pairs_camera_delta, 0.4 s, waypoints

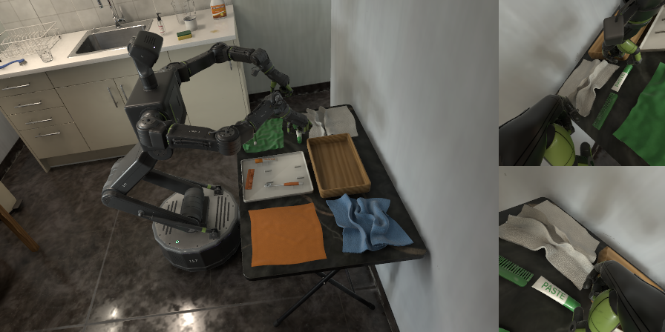R 231 -148 1603, 14 74 66, 99 -10 -10, 19, tips 17 23 107, 17 71 108, 6 43 74, -10 40 66, -22 39 59. L 160 -341 1724, 14 73 67, -90 -19 40, 23, tips 16 -21 106, 17 -73 108, 6 -43 74, -10 -40 66, -22 -39 60. Base. Camera 1029, -15 -73 -66

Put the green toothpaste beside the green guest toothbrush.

R: position x=+6 y=+30 z=+30 rotation rx=+0.1 ry=+0.2 rz=-0.2 grip=+1 thumb thumb_x=+0 thumb_y=+0 thumb_z=+0 index index_x=+0 index_y=+0 index_z=+0 middle middle_x=+0 middle_y=+0 middle_z=+0 ring ring_x=+0 ring_y=+0 ring_z=+0 little little_x=+0 little_y=+0 little_z=+0 | L: position x=+0 y=+1 z=-1 rotation rx=-0.1 ry=-0.1 rz=-0.1 grip=+1 thumb thumb_x=+0 thumb_y=+1 thumb_z=+0 index index_x=+0 index_y=+0 index_z=+0 middle middle_x=+0 middle_y=+0 middle_z=+0 ring ring_x=+0 ring_y=+0 ring_z=+0 little little_x=+0 little_y=+0 little_z=+0 | base forward=+0 left=+0 turn_left=+0.0
